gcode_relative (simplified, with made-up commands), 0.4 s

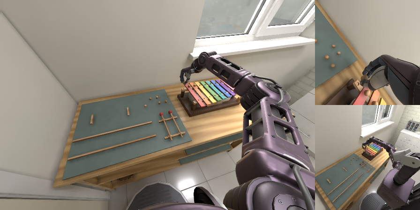R 630 -306 168, 0 0 -100, 95 31 0, 11, tips 13 25 105, 20 49 105, 5 49 105, -8 35 51, -18 33 46. Base. Head -13 47. Camera 129 -21 552, 66 -15 -73, -22 -97 0

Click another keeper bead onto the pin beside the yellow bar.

G91 G1 X-1.1 Y-5.2 Z-3.9 A0.0 B0.0 C0.0 S7.5
M100 (thumb) -0.7 0.1 -0.3
M100 (ring) 0.0 -0.6 1.0
M100 (little) 0.9 0.2 1.0
